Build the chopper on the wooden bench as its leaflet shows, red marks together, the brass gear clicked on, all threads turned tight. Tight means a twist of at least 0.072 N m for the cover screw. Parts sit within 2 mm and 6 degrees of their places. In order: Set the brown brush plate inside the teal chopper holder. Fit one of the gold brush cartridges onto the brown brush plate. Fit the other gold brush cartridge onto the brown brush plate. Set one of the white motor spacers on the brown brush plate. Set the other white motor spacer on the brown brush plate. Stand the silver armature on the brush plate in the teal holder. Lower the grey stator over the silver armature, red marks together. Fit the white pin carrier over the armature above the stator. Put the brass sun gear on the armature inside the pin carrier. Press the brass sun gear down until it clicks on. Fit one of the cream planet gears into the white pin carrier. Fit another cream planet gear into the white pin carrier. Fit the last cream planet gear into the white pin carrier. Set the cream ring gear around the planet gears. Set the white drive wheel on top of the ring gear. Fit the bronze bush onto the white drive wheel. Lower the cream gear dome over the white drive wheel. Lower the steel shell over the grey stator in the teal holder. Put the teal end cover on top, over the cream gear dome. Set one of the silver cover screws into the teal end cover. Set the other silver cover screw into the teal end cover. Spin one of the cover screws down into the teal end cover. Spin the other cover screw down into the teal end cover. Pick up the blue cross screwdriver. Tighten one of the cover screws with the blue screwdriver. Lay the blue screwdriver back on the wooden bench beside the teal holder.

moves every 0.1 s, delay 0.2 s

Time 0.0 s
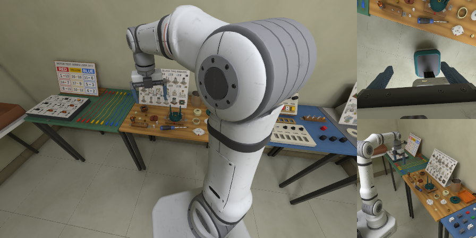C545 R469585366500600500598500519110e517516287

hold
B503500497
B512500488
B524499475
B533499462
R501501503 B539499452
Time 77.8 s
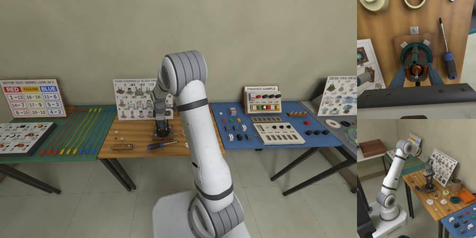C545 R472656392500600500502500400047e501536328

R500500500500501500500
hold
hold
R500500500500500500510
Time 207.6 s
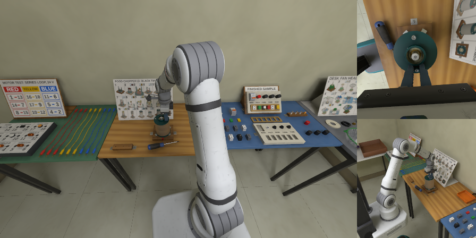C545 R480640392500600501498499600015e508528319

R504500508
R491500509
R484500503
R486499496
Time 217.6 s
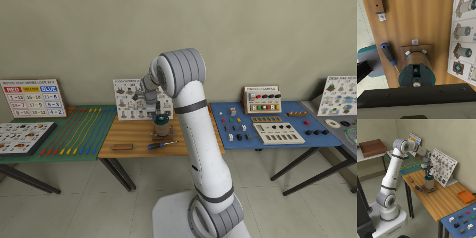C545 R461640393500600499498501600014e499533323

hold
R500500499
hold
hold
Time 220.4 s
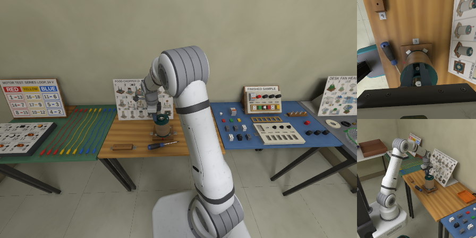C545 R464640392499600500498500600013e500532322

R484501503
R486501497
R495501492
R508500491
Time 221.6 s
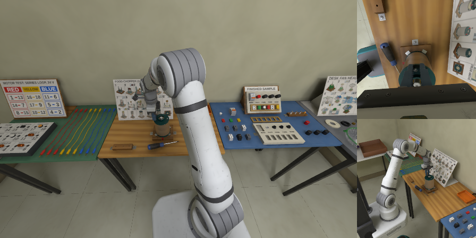C545 R460640393500600499498501600013e498533323

R516499497
R515500504
R505500509
R491500508
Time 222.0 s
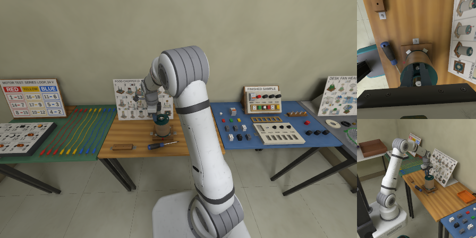C545 R464640392499600500498500600013e500532322

R484500503
R487500497
R496500492
R508500492
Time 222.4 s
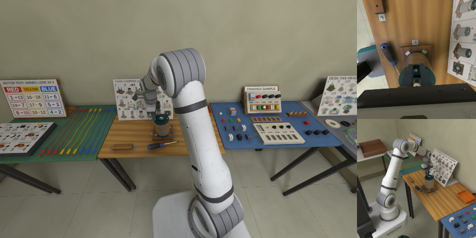C545 R460640393500600499499501600013e498533323

R515499497
R514500503
R505499509
R492500509
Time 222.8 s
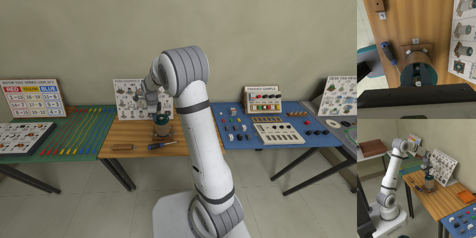C545 R464640392499600500498500600013e500532322

R484500503
R486500497
R495500492
R508499491
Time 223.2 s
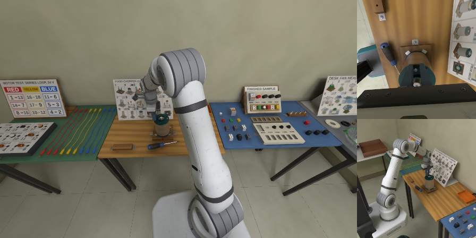C545 R460641393500600499498501600013e498533323

R516499497
R514500504
R505500509
R492500508
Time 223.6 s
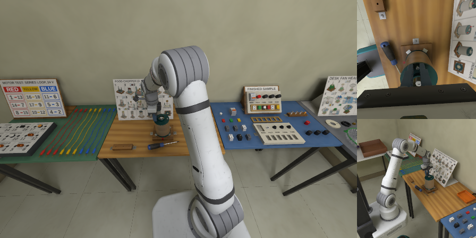C545 R464640392499600500498500600013e500532322

R484500503
R486500497
R496500492
R509499492
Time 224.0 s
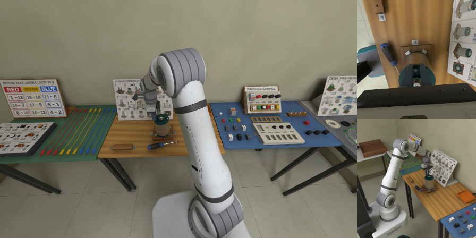C545 R460641393500600499498501600013e498533323

R516499497
R515500503
R506499509
R496499509
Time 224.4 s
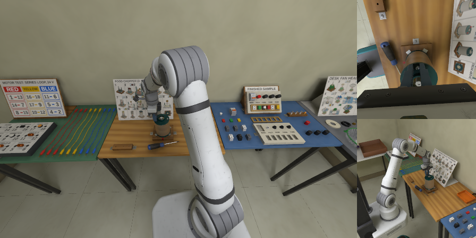C545 R464641392499600500498500600013e500532322

R493500504
R493500500
R496500498
R499500498
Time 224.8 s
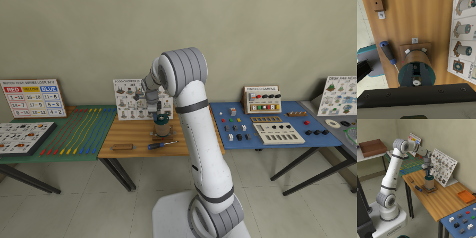C545 R462640393500600499498501600014e499533323

hold
R500500499
hold
R500498499
R500492496500499498500
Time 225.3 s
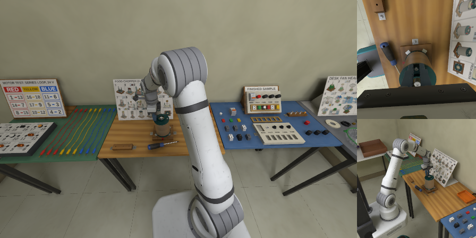C545 R462640392500600500499500600013e499532322

R500486492500498495500
R500487483501497489500
R501491475501497484500
R500496471501496482500
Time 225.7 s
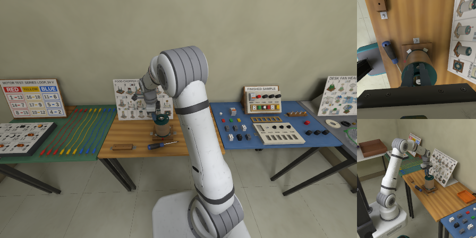C545 R462637390505600500497500600013e498531319

R500499472502495482537
R501502472502495482500
R500505473502496482500
R500509476502496481500
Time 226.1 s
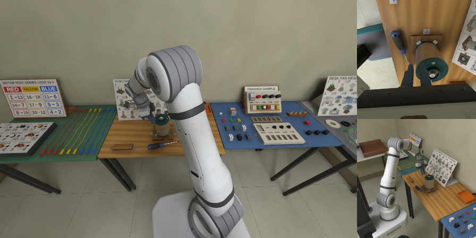C545 R462635378530595504490499600014e492530313

R500513481502496481500
R501519485503496482500
R501524489503495482500
R501529492503495482500
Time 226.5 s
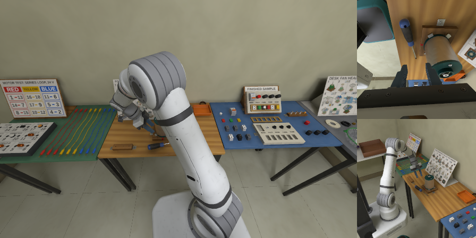C545 R462640369554584509484500599050e482535313

R500533495504496483500
R500535497504496484500
R500534498504496486500
R500527499503497490500
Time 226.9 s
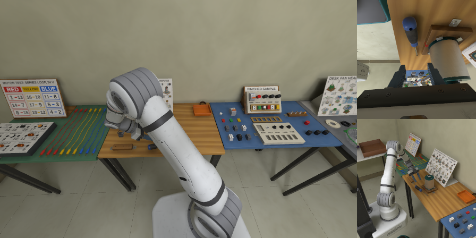C545 R462653366572567517478500597050e468547317

R501518499501498494500
R501509500
R500503500500500500500
hold
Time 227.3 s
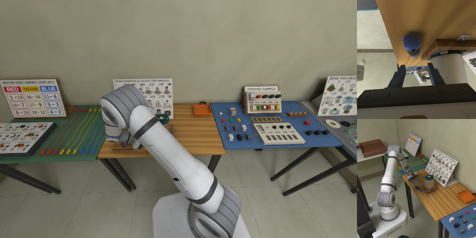C545 R463663365580556521474500597050e461556319

hold
hold
R501506499
R502514498
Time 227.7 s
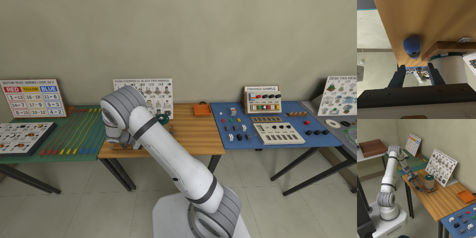C545 R463663365580556521474500597050e461556319

R502521498
R502523499
R501519500
R500513500
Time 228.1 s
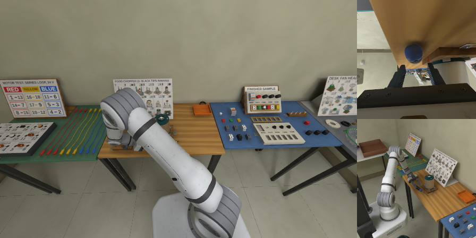C545 R463669365580556521474500597050e458560321

R500507500
hold
hold
R500499499501500500460
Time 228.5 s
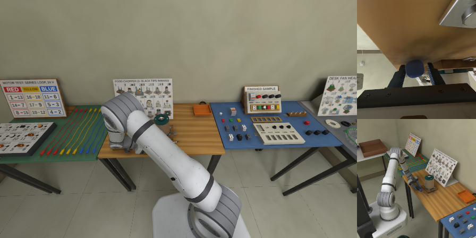C545 R463674365580556521474500597050e457563322

R500499499501500500460
R500499500500500500460
hold
R500500500500500500460
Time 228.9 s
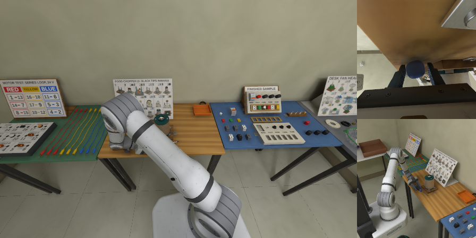C545 R463674365580556522474500597041e457563322

hold
hold
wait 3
R500491500499500501500
R500481500498500503500
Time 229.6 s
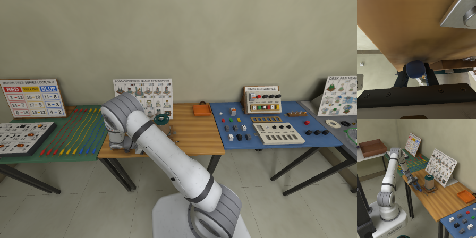C545 R463674365580556522474499597033e457563322

R502466501498501508500
R502456503497501512500
R503451504496500515500
R503452505495500517500
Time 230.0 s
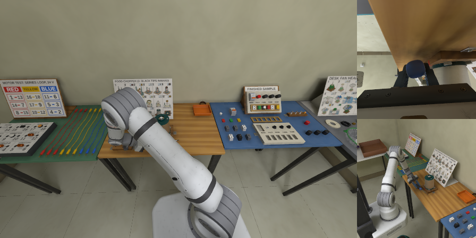C545 R464664365575563520475500597033e466550318

R503453505495500517500
R503454505495500517500
R503455505495500518500
R503455506495500518500
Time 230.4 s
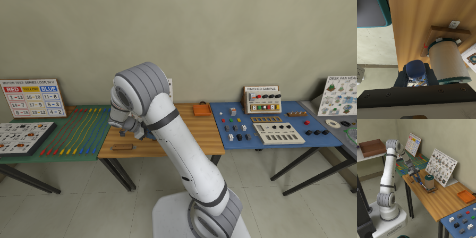C545 R465644367557581515474500597033e484532311

R503454505495500518500
R503454505495500518500
R503454505494500517500
R503454506494500517500
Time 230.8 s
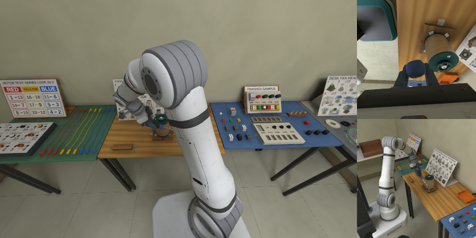C545 R466625369533594509474500597033e501522302

R502456506495500518500
R504458507495501518500
R507466511495500518500
R509475515495500517500
